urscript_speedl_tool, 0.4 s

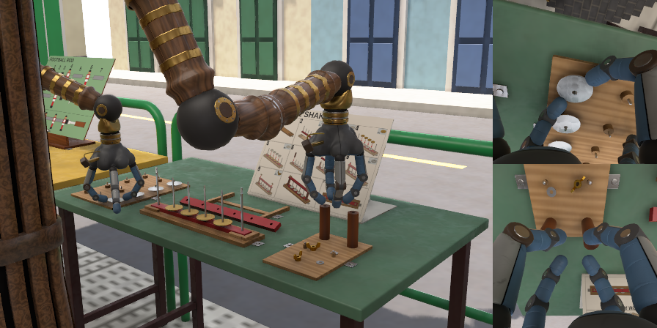R 202 407 1290, 0 100 0, -4 0 100, 39, tips 0 -30 179, 29 0 179, 0 29 179, -29 0 179. L -408 514 1636, 0 100 0, -97 0 -25, 43, tips 0 32 163, 146 0 157, 0 -30 164, -145 0 158. Base. Camera 520, 0 24 97, 100 2 0

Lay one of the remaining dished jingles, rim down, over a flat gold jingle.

speedl(in_tool([0.000, 0.000, 0.000, 0.00, 0.00, 0.00]), a=5) # right
rq_move(203) # right
set_thumb([0.000, 0.000, 0.000]) # right
set_index([0.000, 0.000, 0.000]) # right
set_middle([0.000, 0.000, 0.000]) # right
set_ring([0.000, 0.000, 0.000]) # right
speedl(in_tool([0.001, -0.002, -0.037, 0.00, 0.00, 0.00]), a=5) # left
rq_move(222) # left
set_thumb([0.000, -0.007, -0.005]) # left
set_index([-0.025, 0.000, 0.020]) # left
set_middle([0.000, 0.015, -0.007]) # left
set_ring([0.028, 0.000, 0.021]) # left
set_base([0.000, 0.000, 0.000])
